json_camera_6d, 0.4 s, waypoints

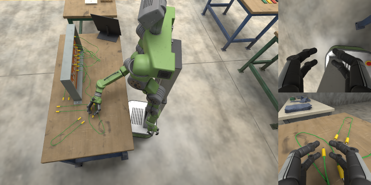R -398 176 1277, -28 96 -3, -96 -27 6, 23, tips 18 -20 146, 18 19 146, -18 20 146, -18 -19 147. L 150 416 1556, 18 61 78, -97 0 22, 40, tips 18 28 147, 18 -28 147, -18 -28 147, -18 28 147. Base. Camera 2112, 8 -49 -87
{"right": {"position": [-0.398, 0.176, 1.277], "rotation": [-0.052, -0.044, -0.998, -0.960, -0.274, 0.062], "gripper": 0.023, "thumb": [0.018, -0.020, 0.146], "index": [0.018, 0.019, 0.146], "middle": [-0.018, 0.020, 0.146], "ring": [-0.018, -0.019, 0.147]}, "left": {"position": [0.150, 0.416, 1.556], "rotation": [-0.136, 0.796, -0.590, -0.975, 0.000, 0.224], "gripper": 0.040, "thumb": [0.018, 0.028, 0.147], "index": [0.018, -0.028, 0.147], "middle": [-0.018, -0.028, 0.147], "ring": [-0.018, 0.028, 0.147]}, "base": [0.000, 0.000, 0.000]}

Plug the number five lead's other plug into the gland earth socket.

{"right": {"position": [-0.400, 0.185, 1.294], "rotation": [-0.051, -0.045, -0.998, -0.960, -0.274, 0.061], "gripper": 0.022, "thumb": [0.018, -0.019, 0.146], "index": [0.018, 0.019, 0.146], "middle": [-0.018, 0.019, 0.146], "ring": [-0.018, -0.019, 0.146]}, "left": {"position": [0.150, 0.416, 1.556], "rotation": [-0.135, 0.796, -0.590, -0.975, 0.000, 0.224], "gripper": 0.040, "thumb": [0.018, 0.028, 0.147], "index": [0.018, -0.028, 0.146], "middle": [-0.018, -0.028, 0.146], "ring": [-0.018, 0.028, 0.146]}, "base": [0.000, 0.000, 0.000]}
